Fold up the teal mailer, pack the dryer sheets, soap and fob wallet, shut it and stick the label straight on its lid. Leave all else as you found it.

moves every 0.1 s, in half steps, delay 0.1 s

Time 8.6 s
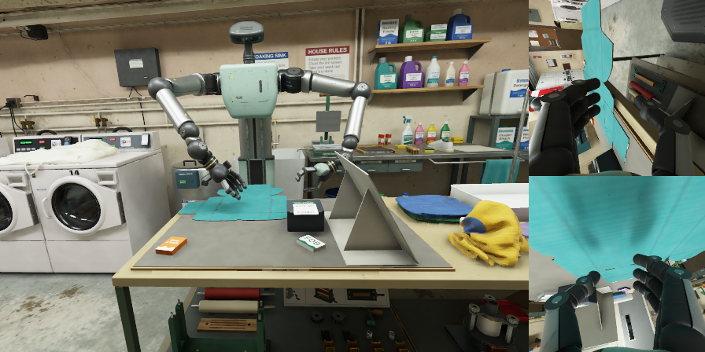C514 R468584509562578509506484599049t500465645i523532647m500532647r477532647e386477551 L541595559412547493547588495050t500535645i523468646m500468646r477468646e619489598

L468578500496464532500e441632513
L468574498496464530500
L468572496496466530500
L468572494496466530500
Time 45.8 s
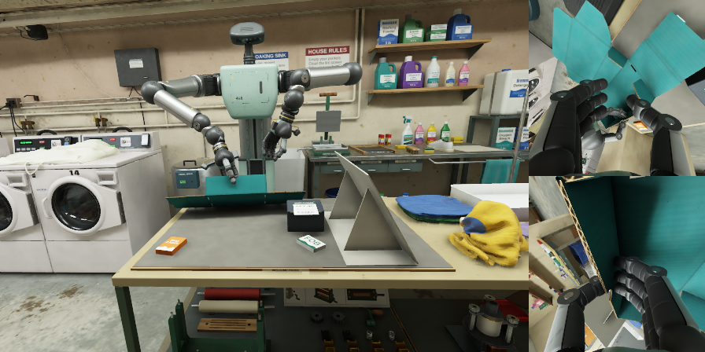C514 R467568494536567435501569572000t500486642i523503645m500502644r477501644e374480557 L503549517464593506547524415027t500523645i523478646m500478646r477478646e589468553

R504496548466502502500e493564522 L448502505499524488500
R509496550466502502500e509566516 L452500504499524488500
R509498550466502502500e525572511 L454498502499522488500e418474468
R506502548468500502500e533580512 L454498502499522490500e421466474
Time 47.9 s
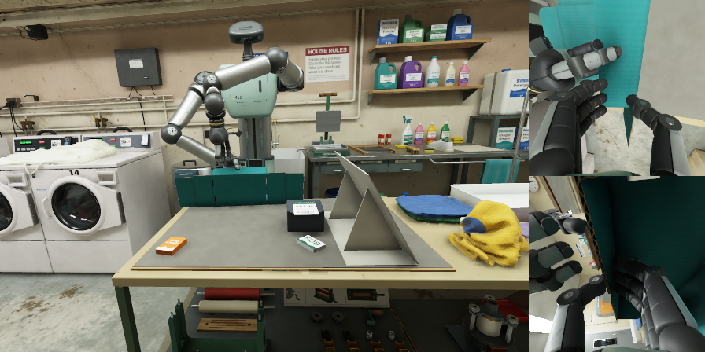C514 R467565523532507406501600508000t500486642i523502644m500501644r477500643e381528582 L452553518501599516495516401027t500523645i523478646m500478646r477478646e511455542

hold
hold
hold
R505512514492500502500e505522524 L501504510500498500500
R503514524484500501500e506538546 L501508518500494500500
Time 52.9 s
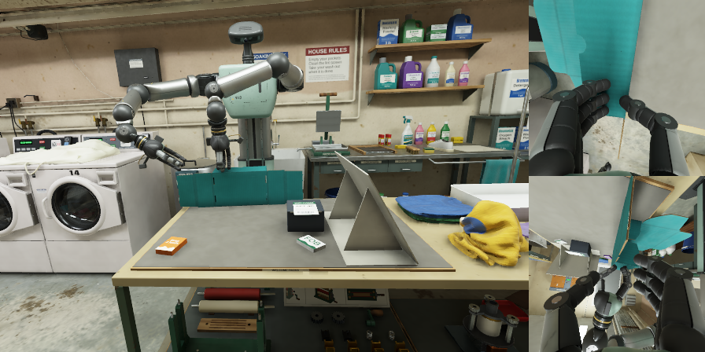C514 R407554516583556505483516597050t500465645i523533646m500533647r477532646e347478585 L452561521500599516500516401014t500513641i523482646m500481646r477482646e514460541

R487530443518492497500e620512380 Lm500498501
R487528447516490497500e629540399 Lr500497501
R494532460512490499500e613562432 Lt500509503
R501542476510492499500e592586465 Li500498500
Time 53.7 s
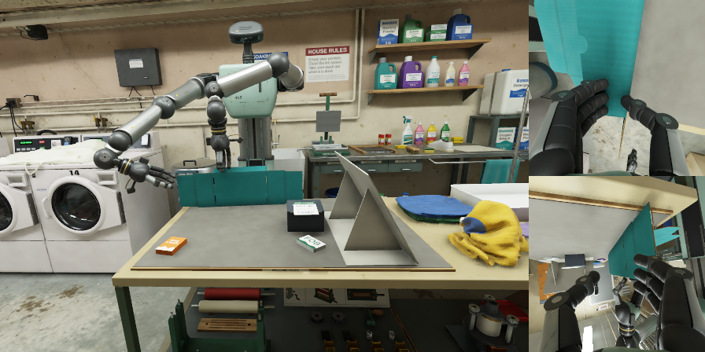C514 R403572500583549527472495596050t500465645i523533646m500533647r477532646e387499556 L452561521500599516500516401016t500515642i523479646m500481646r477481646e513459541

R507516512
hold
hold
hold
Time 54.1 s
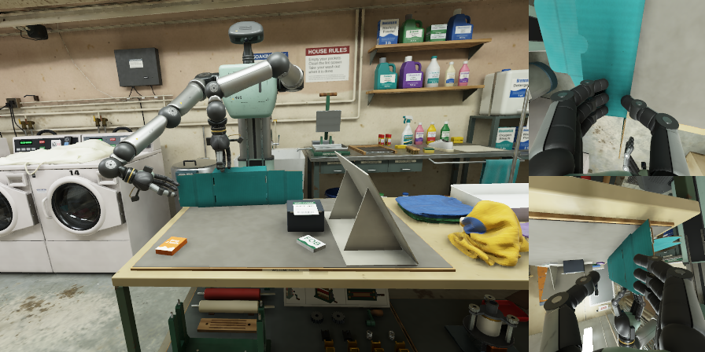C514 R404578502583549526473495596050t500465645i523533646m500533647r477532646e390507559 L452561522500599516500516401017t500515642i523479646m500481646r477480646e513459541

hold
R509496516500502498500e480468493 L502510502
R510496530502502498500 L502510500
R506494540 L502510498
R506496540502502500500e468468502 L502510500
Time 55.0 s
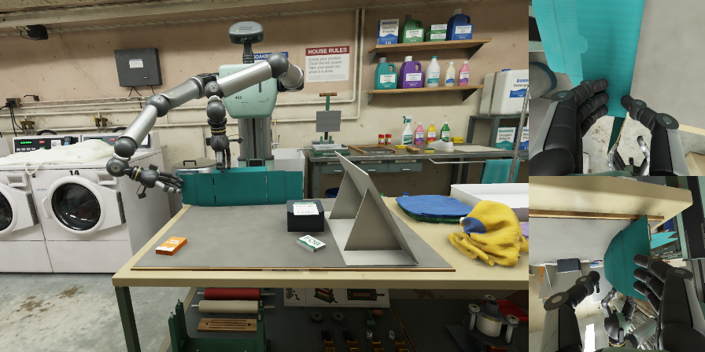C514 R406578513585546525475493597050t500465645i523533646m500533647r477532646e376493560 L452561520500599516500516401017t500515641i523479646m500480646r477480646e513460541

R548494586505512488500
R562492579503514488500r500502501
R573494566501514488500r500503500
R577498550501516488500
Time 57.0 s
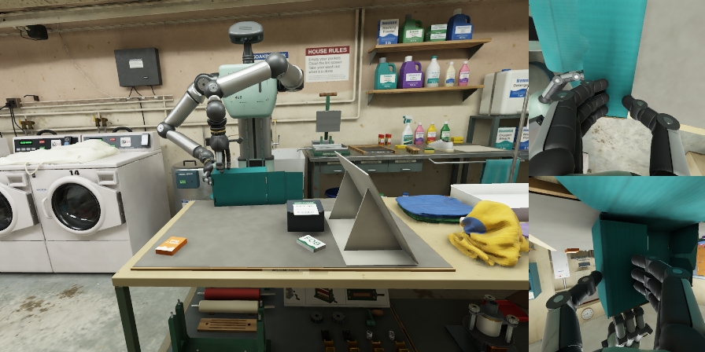C514 R445579536535535413593497537042t500469645i523529647m500529646r477534647e359527635 L452561518500599516500516401018t500517642i523479646m500481646r477480646e512460541

R505504480500528504500r500495500
R503502480500524504500t500504499i500498499m500498499r500498499
R501500478500524502500t500503499
R503500476500524502500
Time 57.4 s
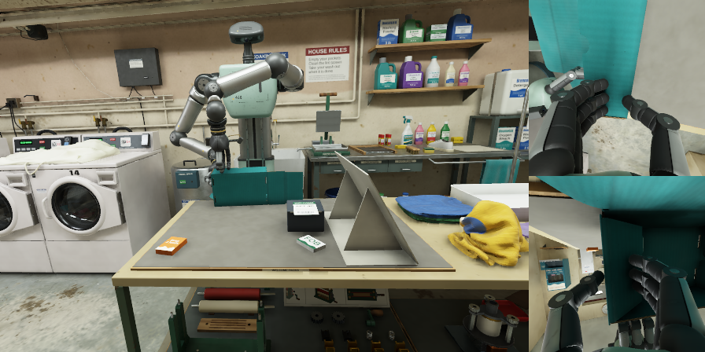C514 R445580532514536408599499514035t500472644i523526646m500526646r477530647e373539638 L452561518500599516500516401018t500517642i523479646m500481646r477480646e511460541

R503500474498526502500r500499500
R503502472498522502500t500503500i500498500m500498500r500497500
R504502468498512502500
R503502472
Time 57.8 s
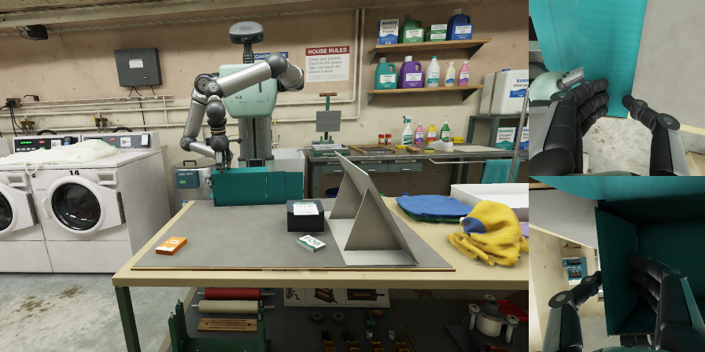C514 R444580526497535406600500497034t500474644i523526646m500526645r477530646e387546637 L452561518500599516500516401018t500517642i523479646m500481646r477480646e511460541

R497500488498500500500t500503499i500498500m500497500r500498500
R494498500498498500500t500504499i500498500r500498500
R494498506500496500500t500505499i500497500m500496500r500497500
R494498508500494500500r500496500
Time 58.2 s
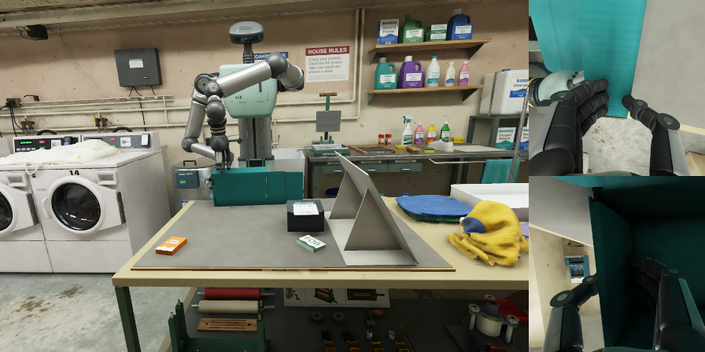C514 R444580523496534406600501496031t500477643i523524646m500525646r477528646e388547636 L452561518500599516500516401018t500516642i523479646m500481646r477480646e511460541

R492498508500494498500t500504500i500496500m500495500r500496500
R492500506500496498500t500505499i500496499m500494499r500496499
R494500504500496500500t500505499i500495499m500494499r500495499
R494500504500496500500t500506499i500494499m500493499r500495500
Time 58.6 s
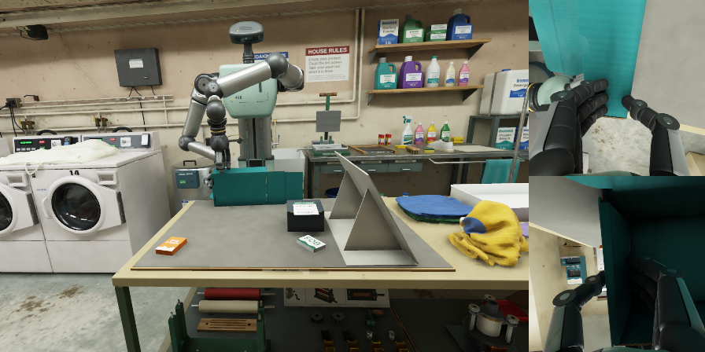C514 R442580524500534406600500500024t500481643i523522646m500523646r477525646e383545636 L452561518500599516500516401018t500516642i523479646m500480646r477479646e511460541

Rt500506499i500494499m500493499r500495500
R496498502t500506498i500493498m500492498r500494499
Rt500507498i500492499m500491498r500493499
R498500502t500508497i500491498m500490497r500493498
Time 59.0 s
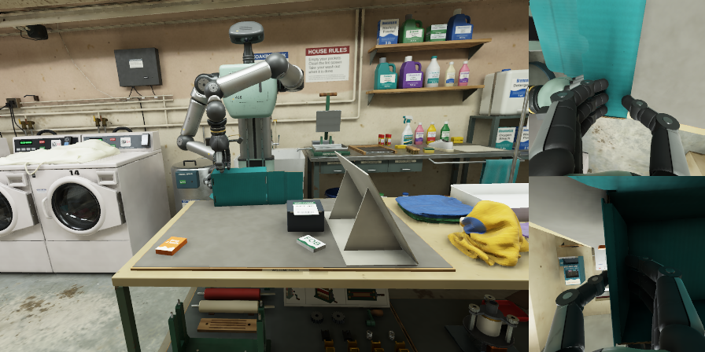C514 R442580525502534406600499502018t500485643i523520646m500521646r477522646e381544636 L452561518500599516500516401018t500516642i523479646m500480646r477479646e511460541

Rt500508497i500491498r500493498
Rt500510496i500490497m500490497r500492498
Rm500490497
Rt500511496i500490497m500490497r500492498
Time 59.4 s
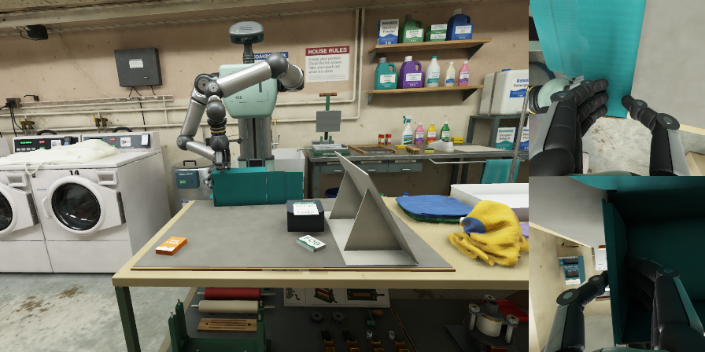C514 R442580525502534406600499502016t500486642i523518646m500519646r477520646e381544636 L452561518500599516500516401018t500516642i523479646m500480646r477479646e511460541

Rt500512495i500490497m500490497
Rt500513495i500490497m500490497r500493498
Rt500513494i500489497m500489497r500493498
Rt500514494r500493498
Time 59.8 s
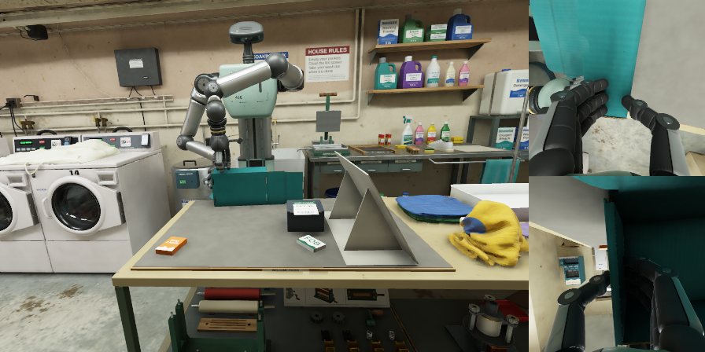C514 R441580524502534406600499501011t500487642i523516646m500516646r477517645e381544636 L452561518500599516500516401018t500516642i523479646m500480646r477479646e511460541

Rt500515494i500489497m500489497r500493498
Rt500516493i500489496r500494498
Rt500516493i500489496m500491497r500495499
Rt500517492i500488496m500490497r500494499
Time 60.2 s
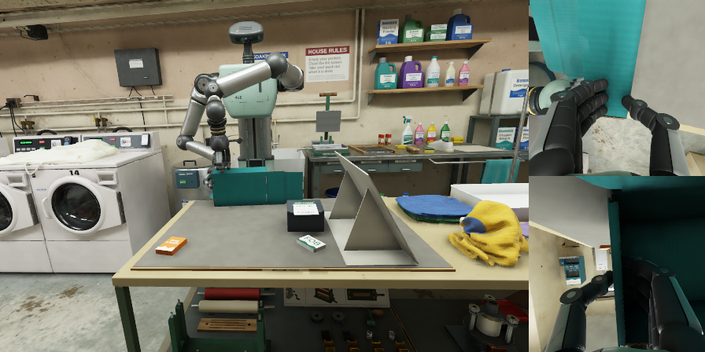C514 R441580524501534406600499501004t500490642i523512646m500512646r477512645e381544636 L452561518500599516500516401018t500516642i523479646m500480646r477479646e511460541

R506498504t500509496i500493498m500494498r500497499
R512498503500502502500t500501500i500499500m500499500r500500499
R516500503500506502500t500499500i500501500m500501500r500501500
R520500503500506502500t500500499r500502500e528514493
R520500497502506500500t500501498i500502499m500502499r500502500
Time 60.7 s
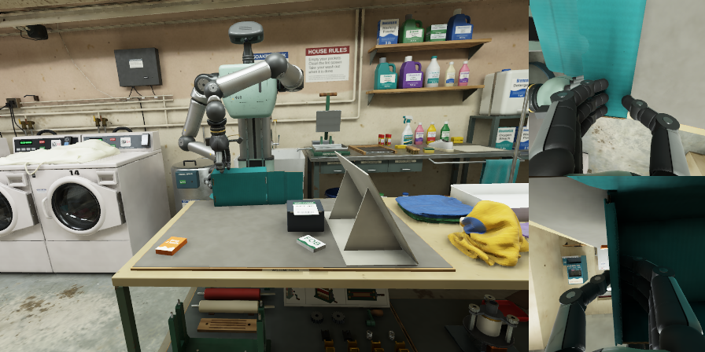C514 R442580525498534406600500498008t500486644i523513646m500512646r477512644e384545637 L452561518500599516500516401018t500516642i523479646m500480646r477479646e512460541

R517500485502504500500t500503498i500502500m500502500r500502500
R515502483500502500500t500498501i500498501m500498501r500501502
R509500489500498500500t500498501r500500502
R504498500500496500500i500496501m500496501r500499502
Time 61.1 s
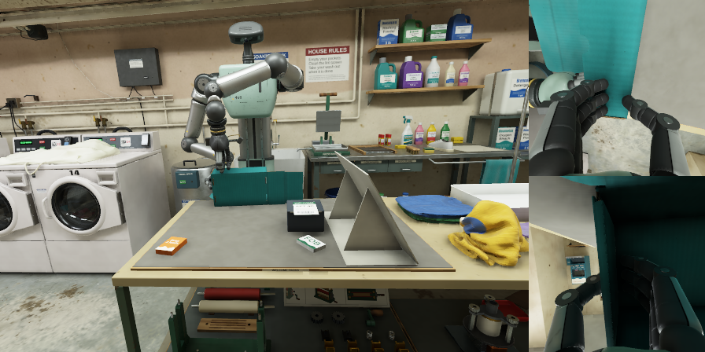C514 R443581523495534406600500495015t500480645i523513646m500513646r477515646e388547635 L452561518500599516500516401018t500517642i523479646m500481646r477480646e511460541

R498498504500494500500i500495500m500495500r500496501
R496498506i500494500m500494500r500495500
R494498508500496498500i500494500m500494500r500494500
R494498508500494498500i500495500r500494500
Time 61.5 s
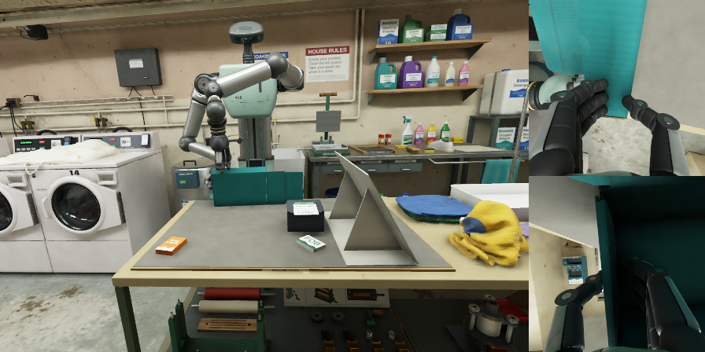C514 R443580523498535406600500498010t500479645i523508647m500508647r477511647e385546635 L452561518500599516500516401018t500517642i523479646m500480646r477480646e512460541

R494500506500494500500i500499500m500499500r500494500
R494500504t500503499i500496498m500497498r500499499
Rt500512496i500492496m500492496r500496497
R496500502t500521490i500486493m500486493r500490494
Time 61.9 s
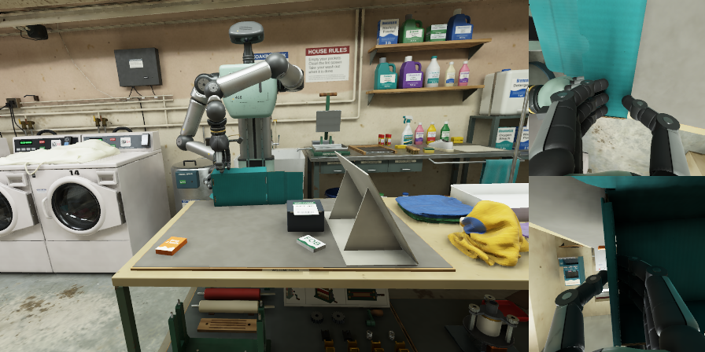C514 R442580524502535406600500502009t500481645i523508648m500508648r477508647e381544635 L452561518500599516500516401018t500516642i523479646m500480646r477480646e512460541

Rt500526486i500482491m500482491r500486493
Rt500524487i500482491
Ri500481491r500486494
Rt500523488m500482491
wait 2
L502500504
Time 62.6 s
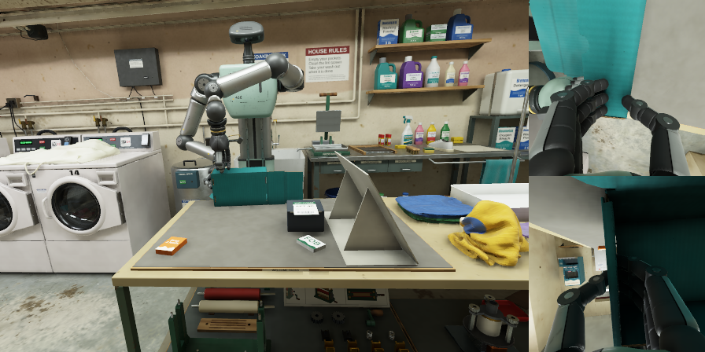C514 R442580524502535406600499502003t500486643i523507647m500506647r477506646e381544635 L452561518500599516500516401018t500516642i523479646m500480646r477479646e511460541

L502490504
L502482504i500499501
R500498500500498502500 L502478502500498500500t500504502m500498500r500499500
R501498484500490502500 L505486488500490500500t500502501
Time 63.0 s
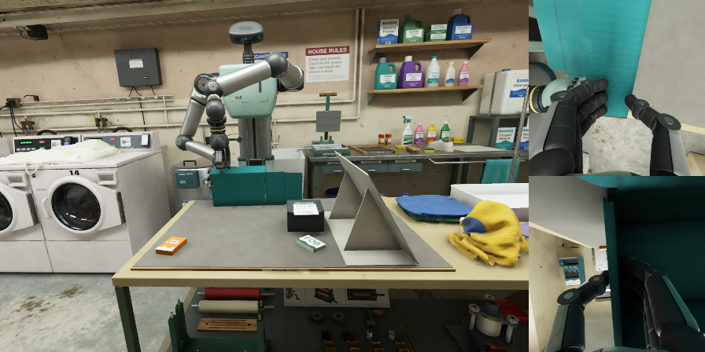C514 R441580524502535406600499502003t500485643i523507647m500506647r477506646e381544636 L452559519500599516500516401024t500521644i523479646m500480647r477479647e512459541

R502498466498482500500 L509494474500482500500
R502500456500480500500 L508498468500480500500
R502500456500478500500 L506500466500478500500
R504500458500478500500 L506500468500478502500
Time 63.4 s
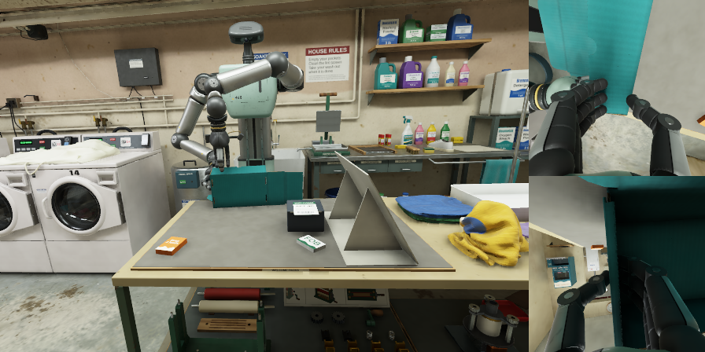C514 R442580518512534407599500512003t500485643i523507647m500506647r477506646e375540630 L453557514499599516511516402028t500523645i523478647m500478647r477478647e512459541

R506498460500478502500 L508498470500478502500
R506498460500478502500 L510496467500478500500
R506500462500478500500 L510498469500480500500
R503500476500486500500 L507500484500488500500
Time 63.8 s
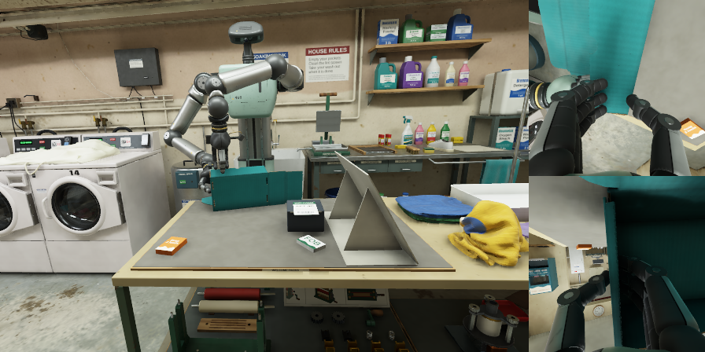C514 R443580508527534410596500529003t500485643i523507647m500506647r477505646e368535622 L454557506495599516527517405028t500523645i523478647m500478647r477478647e511461541

hold
hold
hold
hold
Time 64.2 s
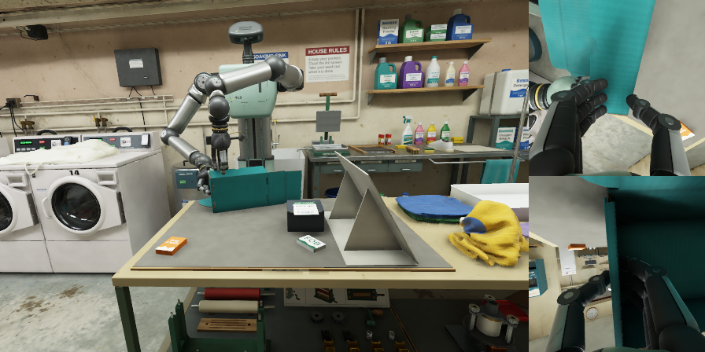C514 R443580505533534412594499534003t500485643i523507647m500506647r477505646e366534619 L455557503495599516532517407028t500523645i523478647m500478647r477478647e510462542

hold
hold
L504498504
hold
hold
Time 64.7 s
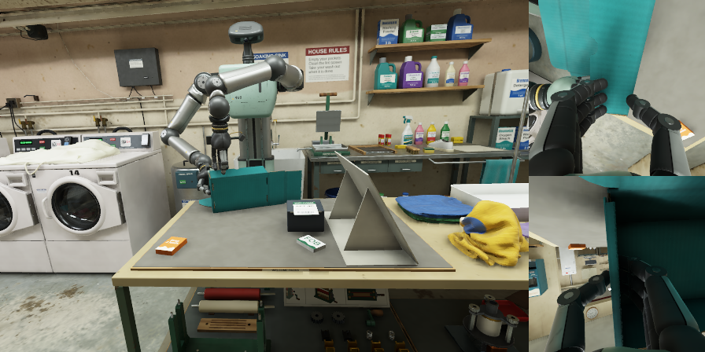C514 R443580505532534412594499534003t500485643i523507647m500506647r477505646e366534619 L455557503495599516532517407028t500523645i523478647m500478647r477478647e510462542

hold
R504500500500496500500 L502498506498496500500
R504500500498492500500 L502498506498492500500
R504500500498488500500 L504498506498490500500
R504500498498488500500 L504500506498490500500
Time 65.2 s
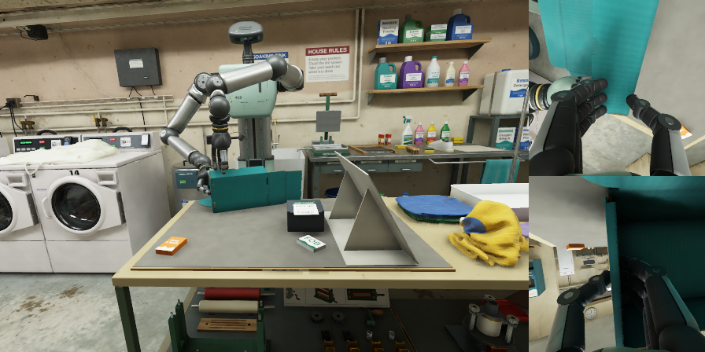C514 R443580505535534413593499537003t500485643i523507647m500506647r477505646e366533619 L455557504494599515535516408028t500523645i523478647m500478647r477478647e512462541

hold
L502498504500498500500
hold
L502498502
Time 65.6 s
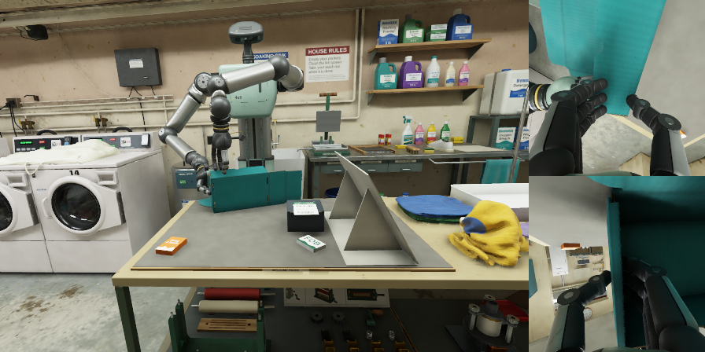C514 R444580505539533414591499541003t500485643i523507647m500506647r477505646e364532618 L455557504494599514539515409028t500523645i523478647m500478647r477478647e513462541

hold
R502500500500502502500t500521490i500483491m500484492r500489494
R502496502502512504500t500515494i500486493m500487494r500493496
R500494504504524504500t500511496i500488494m500490495r500495497
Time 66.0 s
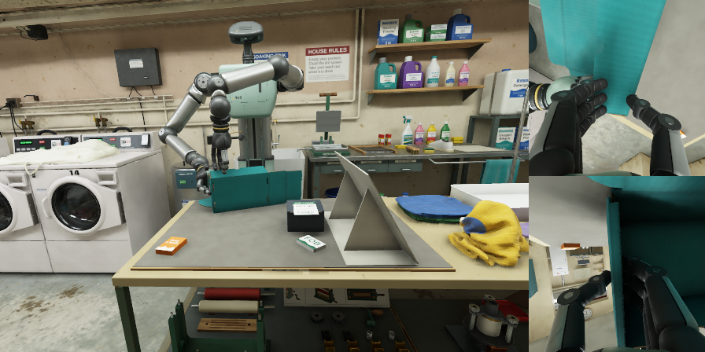C514 R444580505539533414591499541003t500485643i523507647m500506647r477505646e364532618 L455557504494599514539515409028t500523645i523478647m500478647r477478647e513462541

R502494504502532504500t500508497i500490495m500491496r500496498
R506494502498534504500t500506498i500491496m500492497r500497499
R508496500498532504500t500506498i500493497m500493497r500498499
R508498500498532504500t500505499i500494498m500494498
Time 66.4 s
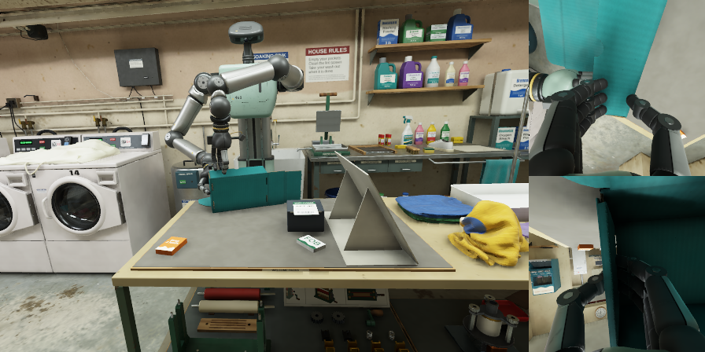C514 R443580505519536409598501521005t500483644i523506647m500506647r477506646e373539621 L455557504494599514539515409028t500523645i523478647m500478647r477478647e513462541

R508500500498526504500i500496498m500495498r500499499
R506498500500516502500t500504499i500498499m500497499r500499500
R500496502500504500500t500502499i500499500m500499500
R496496504500492500500t500501499i500501500m500501500r500500501
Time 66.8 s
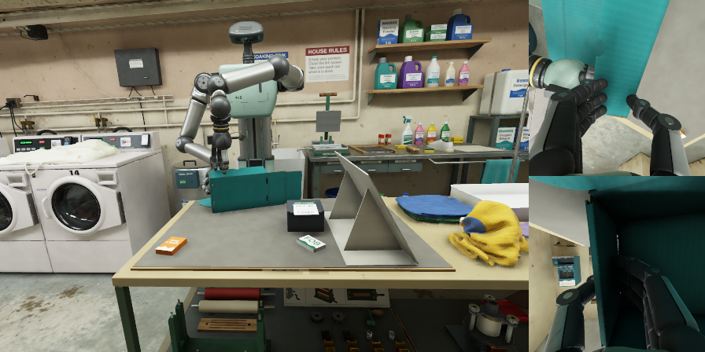C514 R444580504502536407600503503006t500481645i523504646m500505647r477506646e385546621 L455557504494599514539515409028t500523645i523478647m500478647r477478647e513462541

R496498506500488498500t500500499i500501500r500501500
R497496514500486498500i500502500m500501500
R488494547500484498500t500499500m500501500r500502500e439468519
R478490575502480500500t500498500i500503500m500504500r500503500 L510496503t500502500i500499500m500499500r500498500
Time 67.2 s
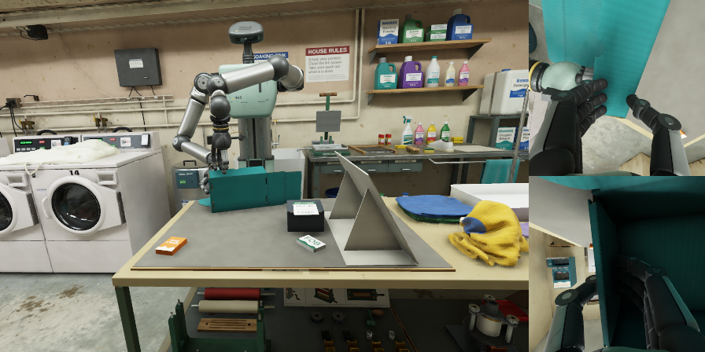C514 R443580506509536407599502510009t500480645i523506647m500507647r477507646e379543622 L455557504494599514539515409028t500523645i523478647m500478647r477478647e513462541

R474484573506472502500t500493500i500508500m500509500r500509500 L539480510496500508500t500505500i500495500m500495500r500495500
R475478555510462503500t500490500i500514500m500514500r500513501 L571462514495502518500t500509500i500492500m500492500r500492500e639470477
R478470531516450507500t500494500i500513500m500512500 L599460515493504524500t500510500i500490500m500490500r500491500e670466487
R479464511523438511500t500498500 L611470518493506526500m500493500r500493500e676480505
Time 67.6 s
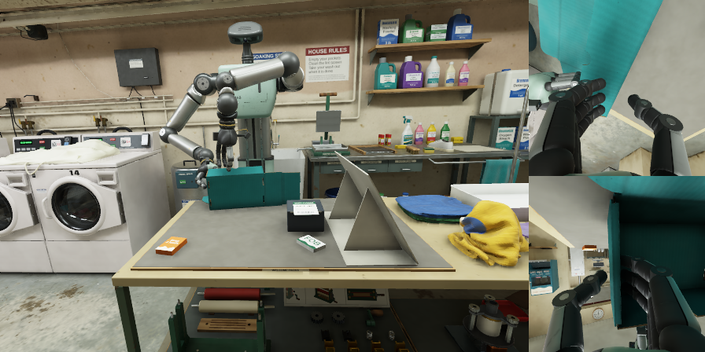C514 R438577520527540412595502530021t500475645i523513647m500514647r477515646e359528627 L462553505488599512538515409035t500527645i523474647m500474647r477474647e529459538

R476460501527432515500t500501500i500504500r500503500 L611476520493506526500
R474456499529428515500t500502500 L609476520493504526500
R478452497529428515500t500503500 L609476521493504528500
R496450492527430519500t500503500 L609486522493506528500
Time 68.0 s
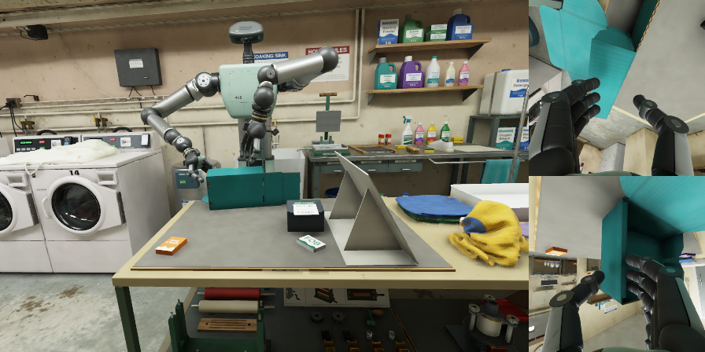C514 R434569522559557442570501572031t500473645i523522647m500522647r477521647e343503617 L485548509470595507531517406049t500534645i523467647m500467647r477467647e567457542

R513448485525430523500t500503500 L613496520494508530500
R535442480522432529500 L615502520494508532500e625526592
R559432473516432535500 L617508520492506534500e611528602
R575430470512434539500e617450314 L611510520492506534500e589528600
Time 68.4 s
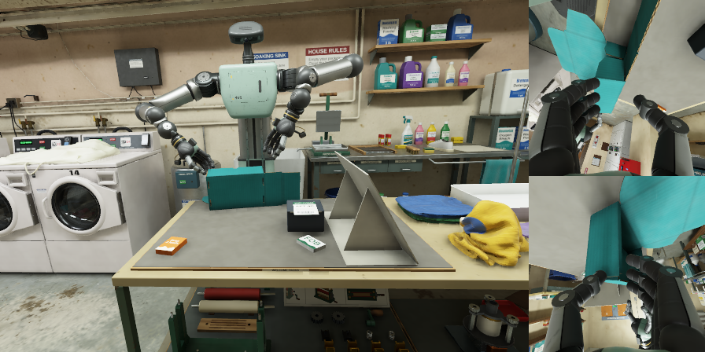C514 R436560521566574486527494596028t500476645i523522647m500522647r477522647e349500593 L508546513449586504522517404049t500534645i523467647m500467647r477467647e597462560

R577440476508442538500e622418336 L599510519492506532500e566526585
R575448480506450536500e621384362 L589512517491504528500e548518572
R571462484504456534500e626370385 L579516516493504526500
R581480488502468536500e643384409 L575536512493506528500
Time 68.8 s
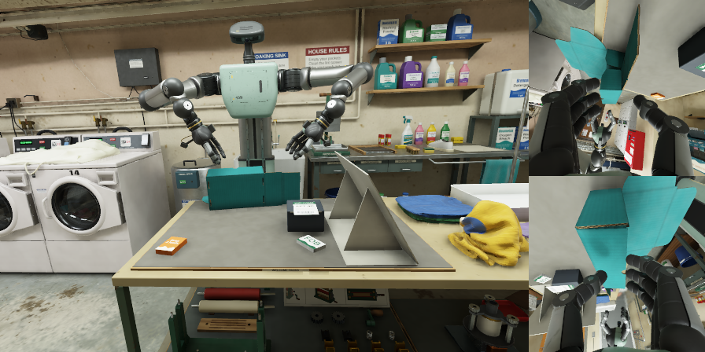C514 R451549516543589516486489598028t500476645i523522647m500522647r477522647e372484560 L530548517430572501514515402050t500534645i523467647m500467647r477467647e614467580

R598506495498482538500e659414430 L572562506492506530500
R608524500496488540500e680430449 L562582501492506530500
R604532505496490538500e693446472 L548586494491504528500
R582536504496492530500e668470493 L521582481495504518500
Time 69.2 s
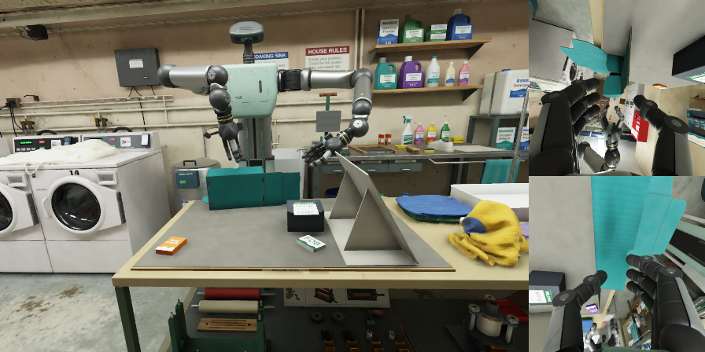C514 R470549515512597522473482595028t500476645i523522647m500522647r477522647e406463544 L545560518416555501507512401050t500534645i523467647m500467647r477467647e615474584

R556540505497494522500e632488505 L498576468
R528532505499496512500e582500506 L464556462
Re536504504 L436534469
L441512481
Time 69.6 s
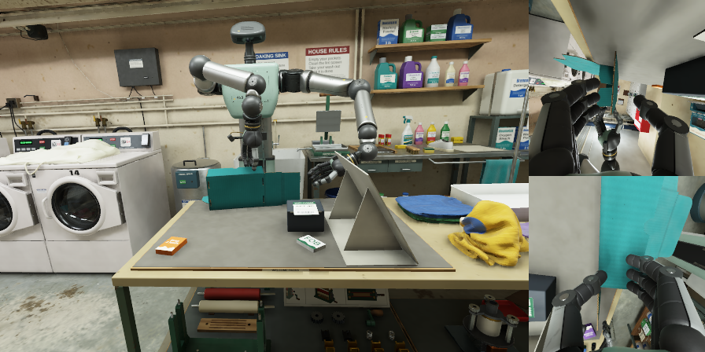C514 R484557515494598520472479594028t500476645i523522647m500522647r477522647e434459544 L546577512412547502503511401050t500534645i523467647m500467647r477467647e607486574

L472502495
R502498506 L496496500498498500500
hold
hold
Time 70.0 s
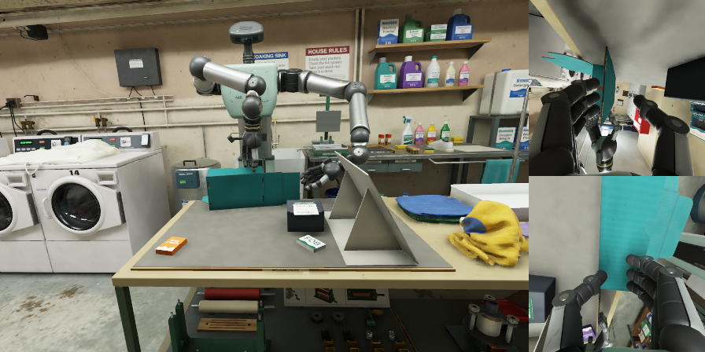C514 R484558515494598520472479594028t500476645i523522647m500522647r477522647e435459544 L539579509412548501504510401050t500534645i523467647m500467647r477467647e604488571

hold
hold
R492498504 L492496500
R492498504
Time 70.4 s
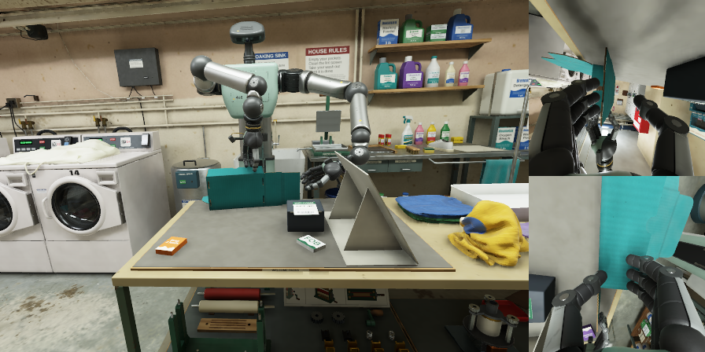C514 R484558515494598520472479594028t500476645i523522647m500522647r477522647e435459544 L539579509412547501504510401050t500534645i523467647m500467647r477467647e605488571

hold
L498498504
R498498504
hold
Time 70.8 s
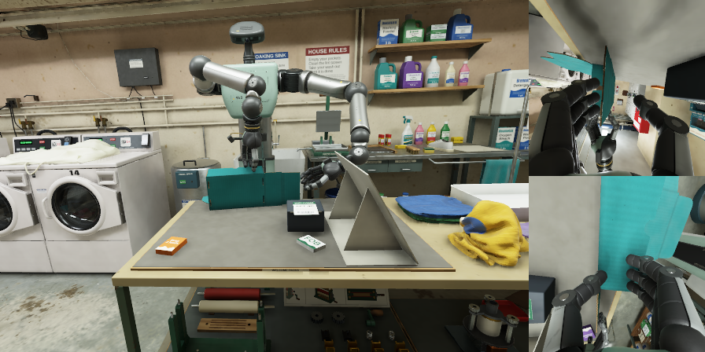C514 R483558515494598520472479594028t500476645i523522647m500522647r477522647e434459544 L538579508412547501504510401050t500534645i523467647m500467647r477467647e604488571

R496492504 L487500511
R496480504 L465506528
R494478506e500480502 L456506540
R493486512498498500500e498480502 L460500546
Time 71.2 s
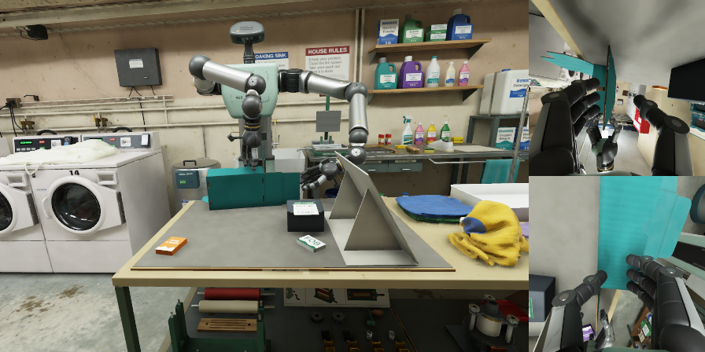C514 R483556515494598520472479594028t500476645i523522647m500522647r477522647e433458544 L535580511412547501504510401050t500534645i523467647m500467647r477467647e605489572

R493494514e500484502 L472496547500498500500
R493500514500496500500e496494500 L484496549500496500500
R493500514 L492496546500494500500
R493502514500498500500 L496496546500492500500
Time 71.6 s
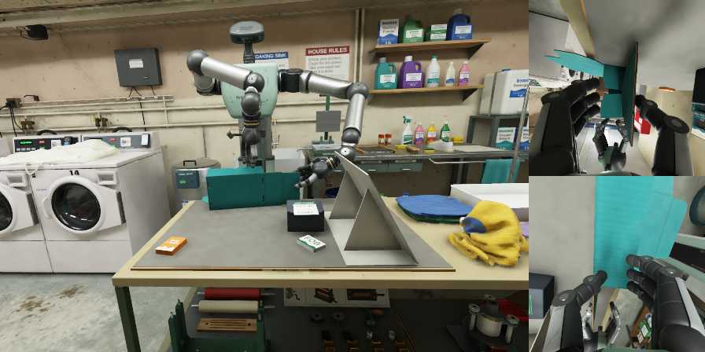C514 R482554517493598519470480593028t500476645i523522647m500522647r477522647e431454544 L529580521412548500506510401050t500534645i523467647m500467647r477467647e609488578

R491502512500498500500 L496496546500492500500
R491502512500496500500 L496498548500492500500
R493502512 L494498546500492500500
R493506512500498500500 L492498546500492500500
